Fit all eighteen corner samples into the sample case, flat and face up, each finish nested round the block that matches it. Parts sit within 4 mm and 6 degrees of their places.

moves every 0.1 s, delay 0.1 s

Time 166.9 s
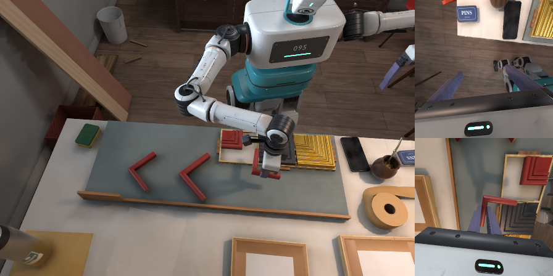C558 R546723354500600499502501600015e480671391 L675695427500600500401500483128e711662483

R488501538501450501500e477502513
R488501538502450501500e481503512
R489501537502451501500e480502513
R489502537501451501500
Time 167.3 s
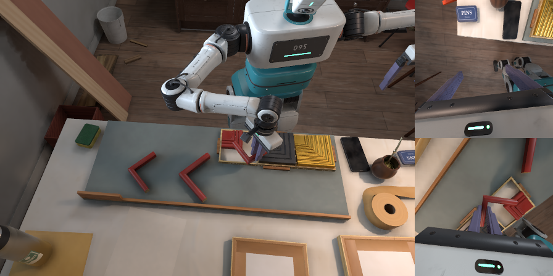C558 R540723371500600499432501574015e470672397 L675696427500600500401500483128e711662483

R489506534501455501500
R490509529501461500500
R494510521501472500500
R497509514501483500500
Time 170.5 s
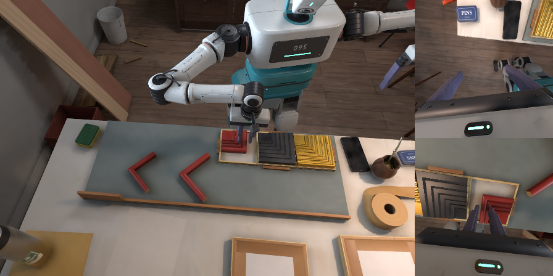C558 R532729388500600500401500512030e460675406 L675695427500600500401500483128e711662483

R466487488500522500500
R452493483500532500500
R443498481501538500500
R439500479501541500500
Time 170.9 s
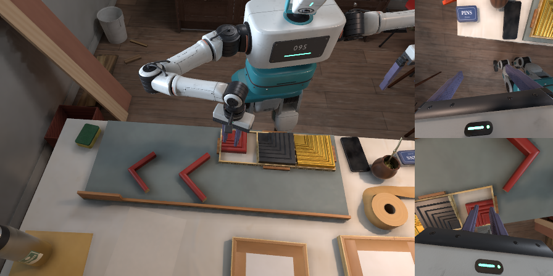C558 R513726381501600500416501554032e449673419 L675695427500600500401500483128e711662483

R437500477500542501500
R436500477500542501500
R436500477500542501500
R436500477499543501500
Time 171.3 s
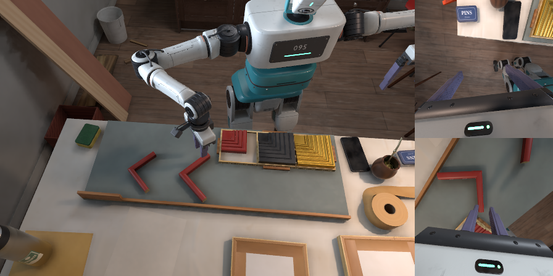C558 R485726371501600501465500594032e443673432 L675695427500600500401500483128e711662483

R437501477499543501500
R437501477500542501500
R437501477500542501500
R438502477500542501500e503498491 Le500501500
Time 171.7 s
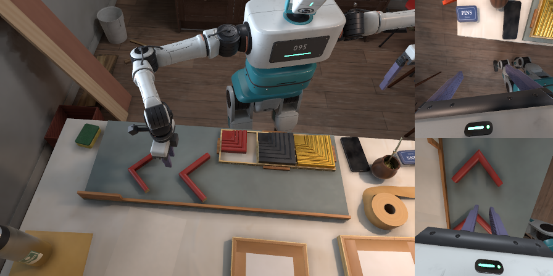C558 R457726361501600501530499595032e443673433 L675695427500600500401500483128e711662483

R443506479499538501500
R451508481499533502500
R464510486500524502500
R478509490499514501500
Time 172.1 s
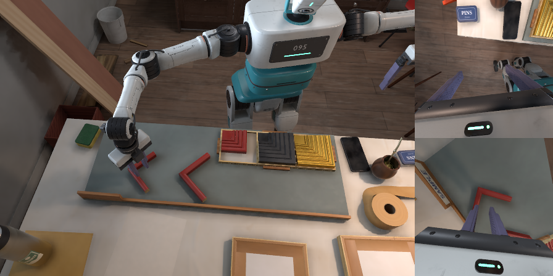C558 R435729354502600501572498569032e445672427 L675695427500600500401500483128e711662483

R490506494499506501500
hold
R501500499500500501500
hold
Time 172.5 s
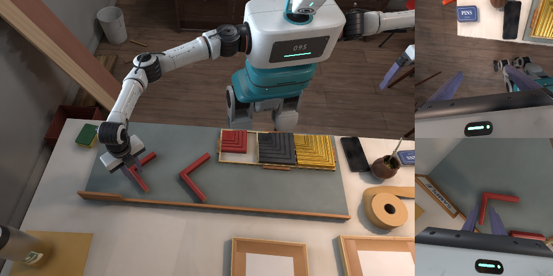C558 R433731352501600500576499565032e446673426 L675695427500600500401500483128e711662483

hold
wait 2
R501500499
hold
hold
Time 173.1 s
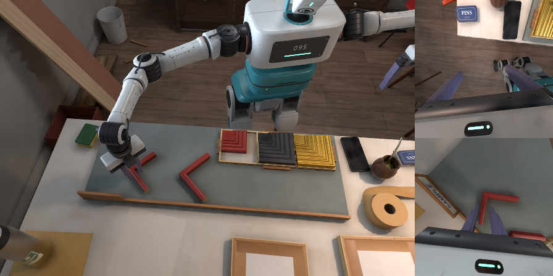C558 R433731352501600500576499565032e446673425 L675695427500600500401500483128e711662483

hold
R500509499
R500518499500500501500
R500516499
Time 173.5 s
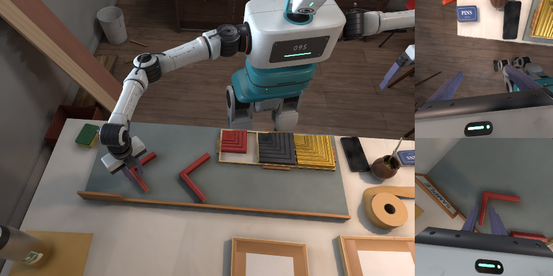C558 R433734352500600500576500565032e446674426 L675695427500600500401500483128e711662483

R500509500
R500504500
hold
hold
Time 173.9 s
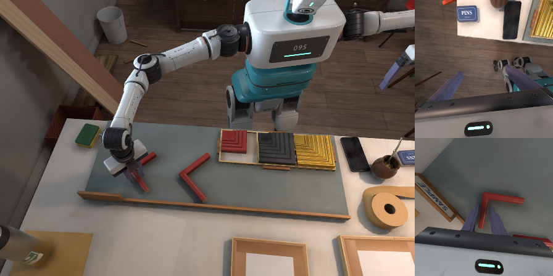C558 R433737352500600500576500565032e446674426 L675695427500600500401500483128e711662483

hold
R500500500500500500481
hold
hold
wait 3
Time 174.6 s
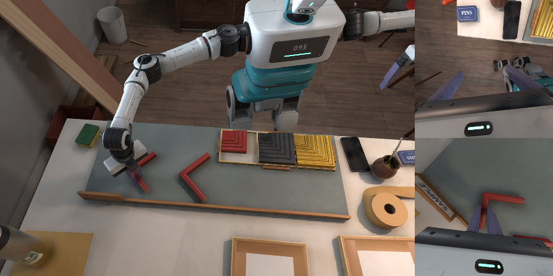C558 R433737352500600500576500565017e446674426 L675695427500600500401500483128e711662483

hold
R500500500500500500495
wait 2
R500488500
R501476501500499500500
R509470503500495500500
R518472506500489500500
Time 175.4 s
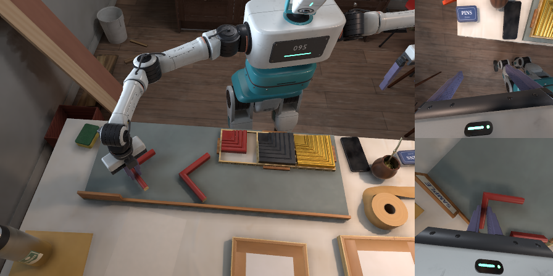C558 R435729352500600500574500568017e446673426 L675695427500600500401500483128e711662483

R531479510500480500500
R543488513500472500500
R552495516501467499500
R558499518502464499500
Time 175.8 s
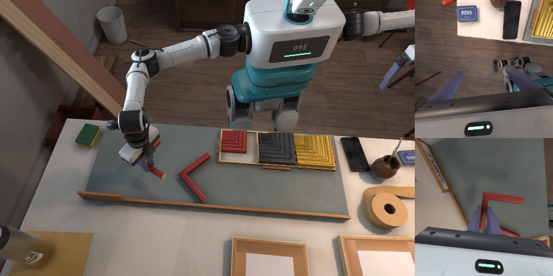C558 R452722358499600499542501591017e444672431 L675695427500600500401500483128e711662483

R560501518501463499500
R560501518501463499500
R559501518501462499500
R560501518501462499500e504499488
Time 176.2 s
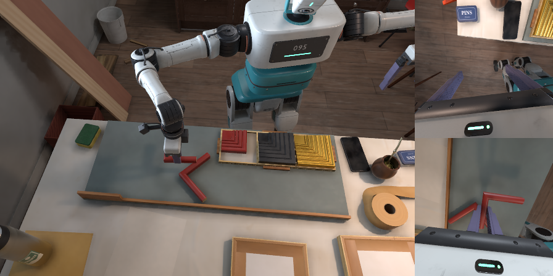C558 R478722366499600499487501599017e444672431 L675695427500600500401500483128e711662483

R560501518501462499500e507499483
R560500518501462499500e511500476
R560500517501463499500e514501471
R560500517501463499500e519500468
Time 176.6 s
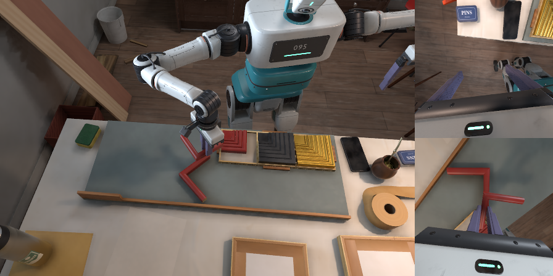C558 R504722374499600499435500576017e448672421 L675696427500600500401500483128e711662483

R560502518501462500500e523501465
R559503518501463500500e527501463
R554506516500467499500
R546508513500471499500
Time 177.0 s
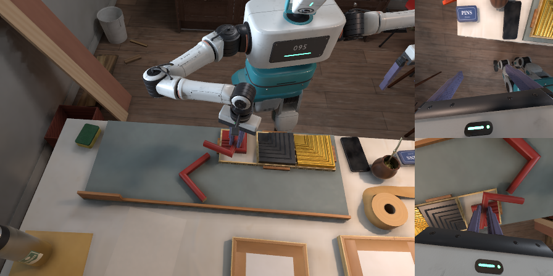C558 R529724381499600499405499530017e460673406 L675696427500600500401500483128e711662483

R533510510501479499500
R520509507501487499500
R509505503500494499500
R503501500
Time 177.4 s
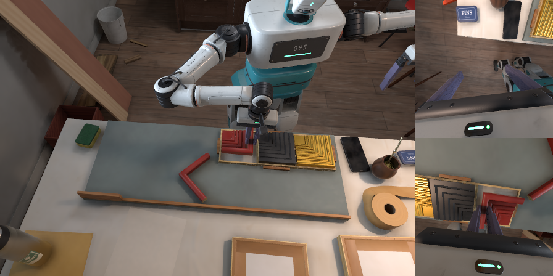C558 R539727385500600500400500508017e467674400 L675695427500600500401500483128e711662483

R501500500
R500500500
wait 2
R500507501500500501500
R499514501
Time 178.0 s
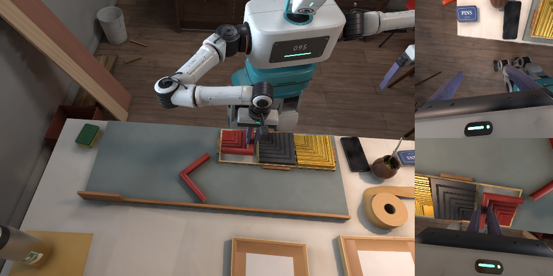C558 R539728384500600500400500508017e467675400 L675695427500600500401500483128e711662483

R499516501
R498514502
R498508503
R497502504
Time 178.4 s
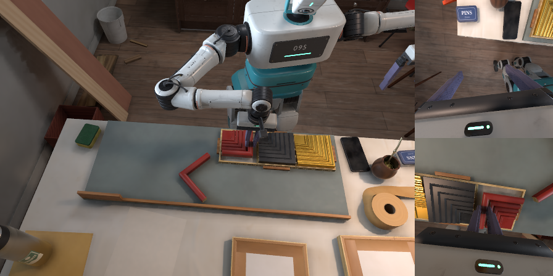C558 R539734385500600500400500508017e466678401 L675695427500600500401500483128e711662483

R497500503
hold
hold
R499500501501500500513
hold
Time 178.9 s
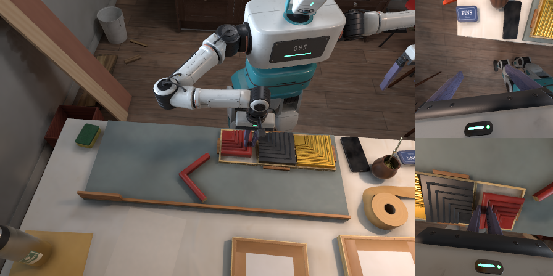C558 R538734386500600500400500508017e465677401 L675695427500600500401500483128e711662483

hold
hold
hold
hold
hold
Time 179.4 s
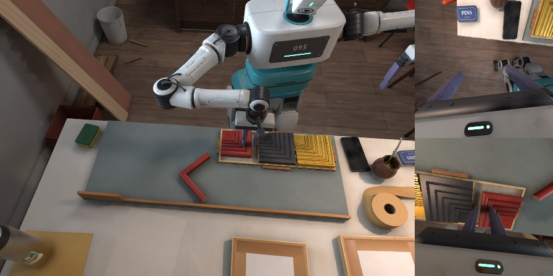C558 R538734386500600500400500508030e465678401 L675695427500600500401500483128e711662483

hold
R500493500500500500504
R500486499500501500500
R495483496500506500500
R488483492500514500500
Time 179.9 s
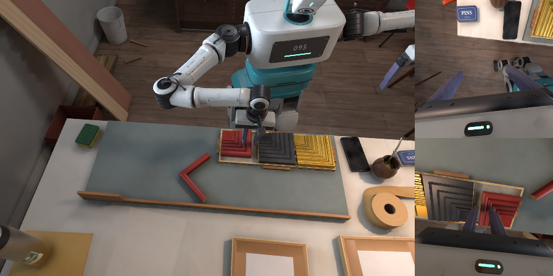C558 R538730386500600500400500510034e465676401 L675695427500600500401500483128e711662483

R478487484500527500500
R469494478500537500500
R463498474500544500500
R461499472500548500500e482495519
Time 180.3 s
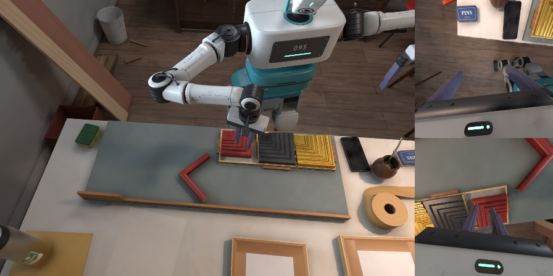C558 R527726378500600500415500552034e458674408 L675695427500600500401500483128e711662483

R460499471499549501500
R459500471499549501500
R459500471500549500500
R459500470499549500500
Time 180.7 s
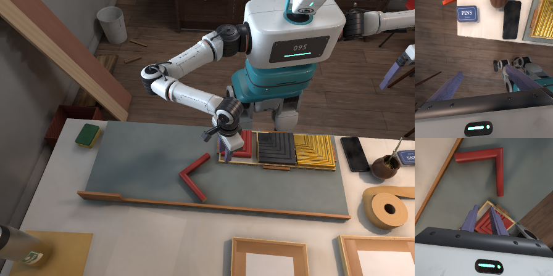C558 R509726365500600501474499597034e453673414 L675695427500600500401500483128e711662483

R460501471499549501500
R461502472499548501500
R464505473499544500500
R468508477499539500500
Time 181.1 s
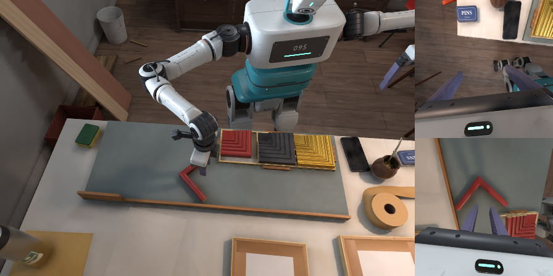C558 R492726353500600501546499589034e453673415 L675695427500600500401500483128e711662483

R477510483499528501500
R487509490499517501500
R494506495499508501500
hold
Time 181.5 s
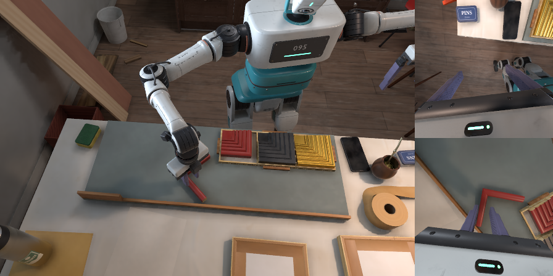C558 R483730346500600500576500565034e453674414 L675695427500600500401500483128e711662483

hold
hold
hold
R500509500
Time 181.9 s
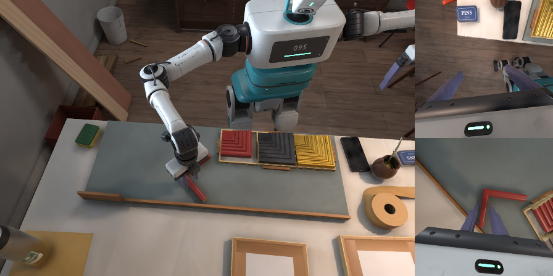C558 R483730346499600500576501565034e453675414 L675695427500600500401500483128e711662483

R501517500
R500516500
R500509500
hold
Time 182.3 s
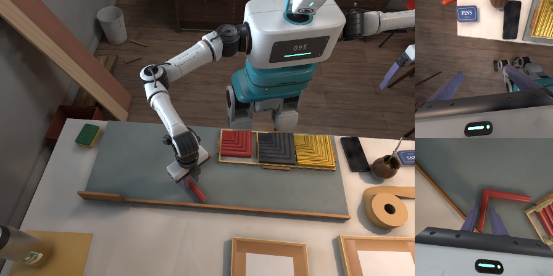C558 R483736346499600500576501565034e453676415 L675695427500600500401500483128e711662483

hold
hold
R500500499501500499480
hold
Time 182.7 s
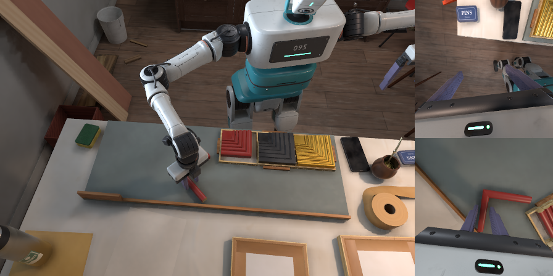C558 R483736346500600500576500565034e453676414 L675695427500600500401500483128e711662483

R500500500500500500500
hold
hold
hold
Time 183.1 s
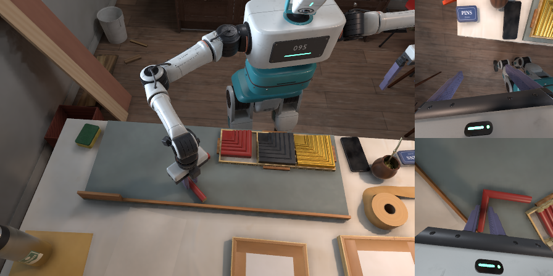C558 R483736346500600500576500565020e453676415 L675695427500600500401500483128e711662483

hold
R500500500500500500492
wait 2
R500488500e500493499
R501476500500499500500
R506471504500493500500
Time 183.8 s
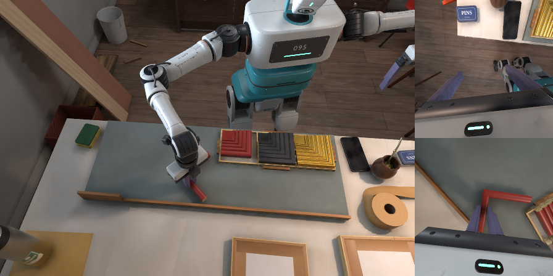C558 R483731346500600500576500565019e453674414 L675695427500600500401500483128e711662483

R514472508500485500500
R524479513500474500500
R534488519501463500500
R540495523501456500500
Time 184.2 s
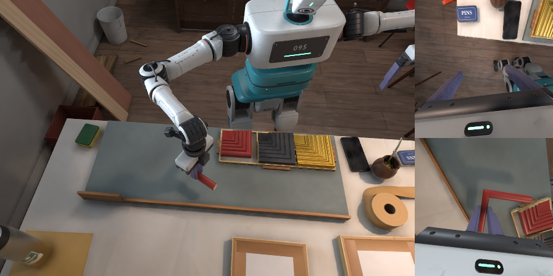C558 R493722352500600500545501589019e453672414 L675695427500600500401500483128e711662483

R543499525501453500500
R544500526501451500500
R544500526501451500500
R545500526501451499500e511498486
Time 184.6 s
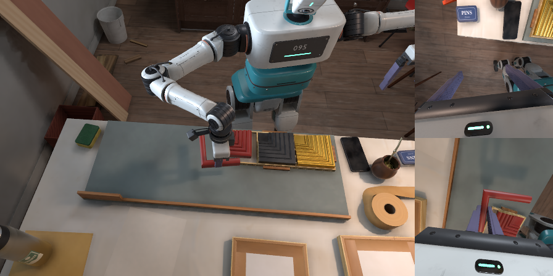C558 R512722363499600499473500596019e456673410 L675695427500600500401500483128e711662483

R545500526501451499500e514497484
R545501525501451500500
R544503525501452500500
R540505523501455500500
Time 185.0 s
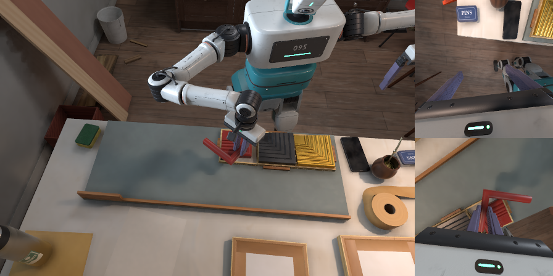C558 R532722374499600500414499552019e464673402 L675695427500600500401500483128e711662483

R534508520500461499500
R525509515500473499500
R515509509500483500500
R507505504501492500500
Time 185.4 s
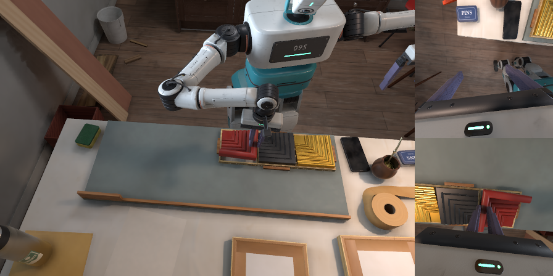C558 R543726381500600500400500510019e471675396 L675695427500600500401500483128e711662483

hold
hold
hold
hold
R500507500503500503500
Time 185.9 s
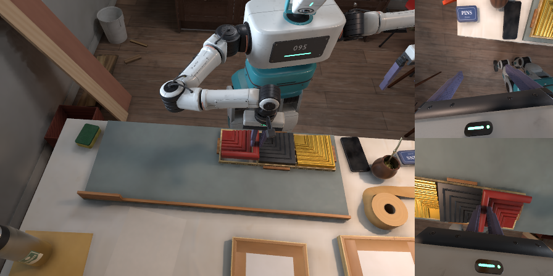C558 R544726381500600500400500508019e472675396 L675695427500600500401500483128e711662483

R500513500505500506500e512496492
R499511502504500504500e506492496
R497506503501500501500e499494501
R497506503e497498502
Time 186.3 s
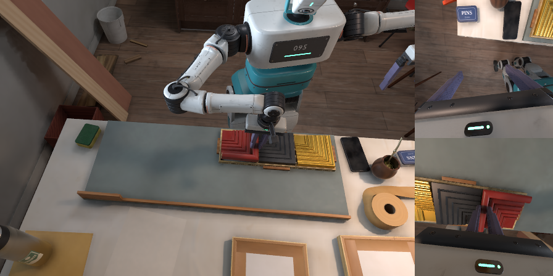C558 R543731382494600506400494508019e474673395 L675695426500600500402500483128e711661483

R499507501
R500506499
R501503498
R501501499498500498500
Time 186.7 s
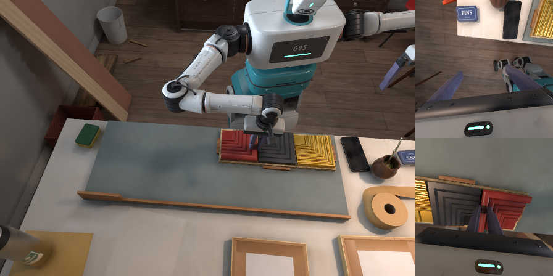C558 R543733382495600506400494508019e474674395 L675695427500600500401500483128e711662483

R500501500495500496500
R500501500495500496500
R499501501497500498500
hold
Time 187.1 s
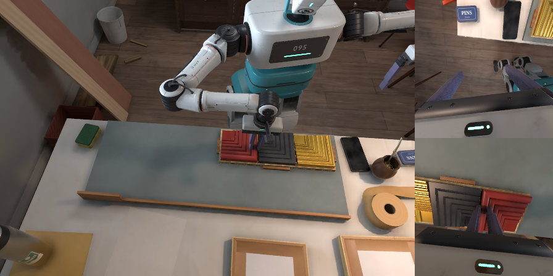C558 R543734382499600500400499508019e470674397 L675695427500600500401500483128e711662483

hold
R500500500500500500500
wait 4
R499500501
hold
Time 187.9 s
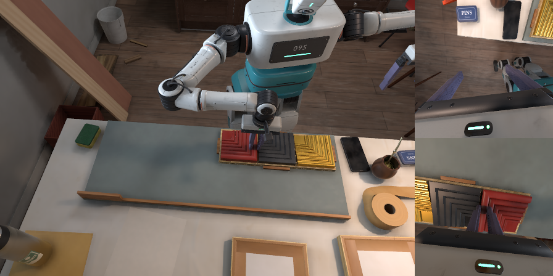C558 R543734382500600500400500508019e470674397 L675695427500600500401500483128e711662483

hold
R499501500500500500513
hold
hold
hold
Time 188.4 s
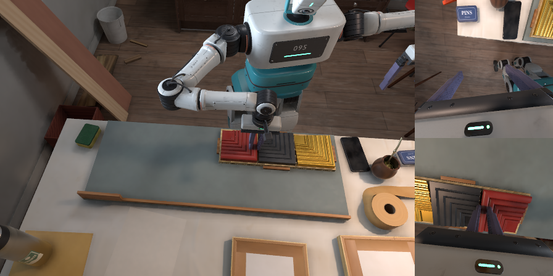C558 R543734382500600499400500508032e469674398 L675695427500600500401500483128e711662483

hold
hold
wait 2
R500493500
R500484500
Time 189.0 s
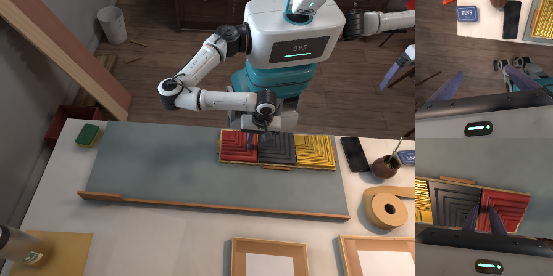C558 R543733382500600500400500508032e469674398 L675695427500600500401500483128e711662483

R501473500
R501464500
R500458500
R500458500e503472500
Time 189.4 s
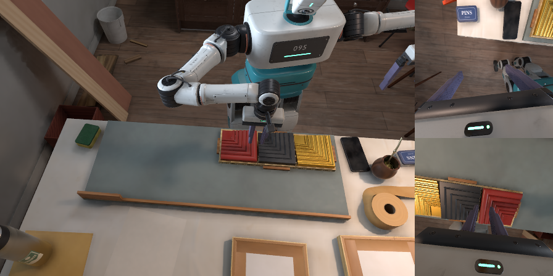C558 R543718382500600499400500508032e471668397 L675695427500600500401500483128e711662483

R500465501e504471501
R500475501e502479502
R500488500e502489501
R500496500
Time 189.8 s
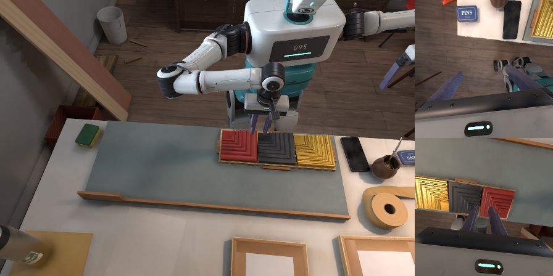C558 R543707383500600499400500508032e472658398 L675695427500600500401500483128e711662483

hold
hold
hold
hold
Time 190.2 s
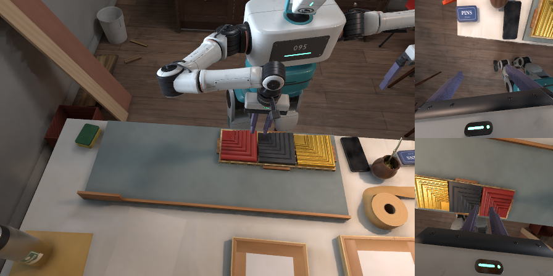C558 R543706383500600499400500508032e472658398 L675695427500600500401500483128e711662483

hold
hold
hold
hold
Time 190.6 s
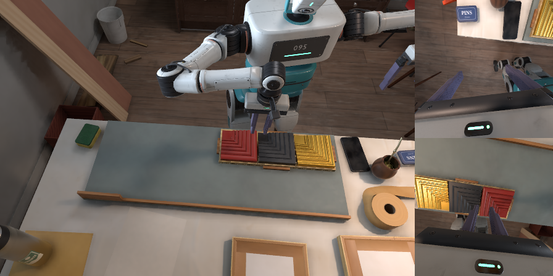C558 R543706383500600499400500508032e472658398 L675695427500600500401500483128e711662483

done
